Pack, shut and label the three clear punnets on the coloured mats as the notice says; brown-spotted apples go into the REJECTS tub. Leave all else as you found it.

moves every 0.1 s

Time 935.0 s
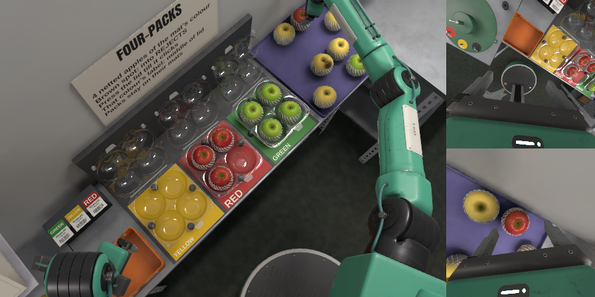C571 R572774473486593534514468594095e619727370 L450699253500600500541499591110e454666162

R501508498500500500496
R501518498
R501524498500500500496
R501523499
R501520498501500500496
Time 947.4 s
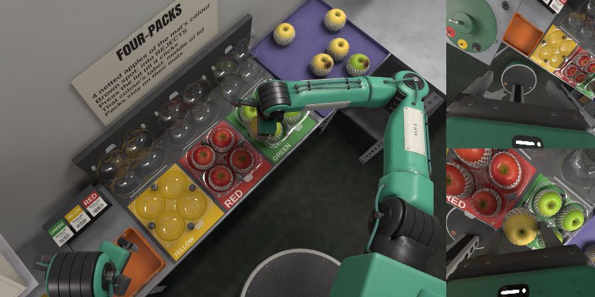C571 R529766357494600504502496600073e625729368 L451699253500600500541500591110e454666162

R456499470e443532502
R453498469500500501500e442514503
R453498469e443503503
R453498469499500501500e445497502
R453499469e444493500
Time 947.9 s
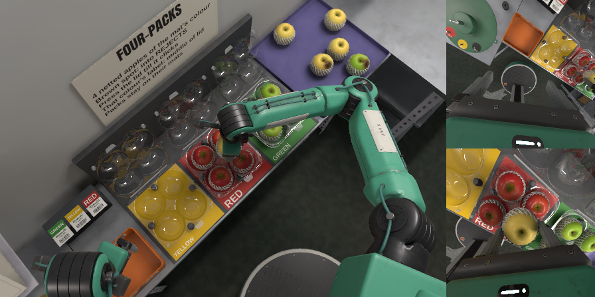C571 R504766341494600503502497600073e595737369 L450699253500600500541500591110e454666162

R452498469e444493497
R452498469e444496492
R452498468499500501500e446495489
R453498468e447497485
R453498469
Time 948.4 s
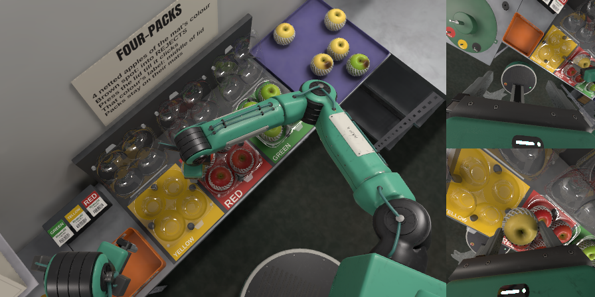C571 R479766325494600502502498600073e567734365 L450699253500600500541500591110e454666162

R453499468
R453499469
R453499469
R453501469499500501500
R458510473
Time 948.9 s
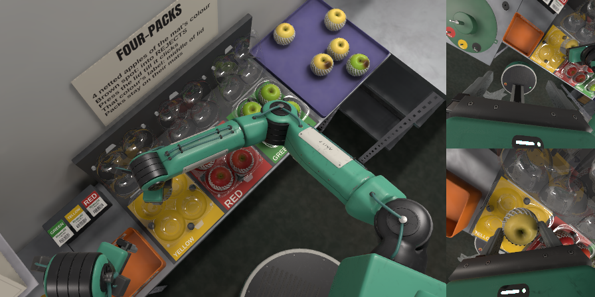C571 R454767309494600501502500600073e541735350 L450699253500600500541499591110e454666162

R464521476
R477529485
R492532494
R501529501
R503523502500500501500e504508499
